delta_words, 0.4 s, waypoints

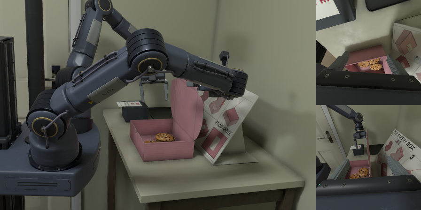R 178 284 1224, -27 25 93, 96 1 28, 97. L 14 449 1569, 14 92 -38, 99 -16 -3, 97. Base. Camera 587, 2 29 96, 100 -6 0

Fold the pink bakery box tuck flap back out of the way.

R right 0 tipaway 0 L right 30 up 20 away 20 tipnear 22 ccw 11 B500501500
